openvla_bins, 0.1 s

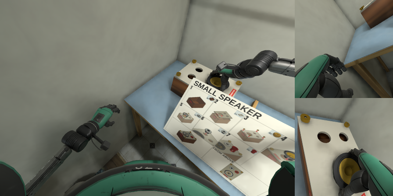R 355 -58 565, 1 67 74, 8 -74 67, 96, tips 1 13 125, 22 131 108, 4 129 111, -13 129 107, -30 123 86. L -173 102 585, 15 22 96, -34 93 -16, 46, tips 15 -17 124, 21 -77 125, 4 -77 125, -13 -77 121, -27 -79 109. Base. Head 0 50. Camera 569, -1 -59 -81

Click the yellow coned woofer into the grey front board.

128 129 128 127 128 128 227 127 118 128 129 132 126 128 131 127 128 130 127 128 128 128 128 128 128 128 128 128 122 128 128 128 128 128 128 128 128 128 128 128 128 128 128 128 128 128 128 128 128
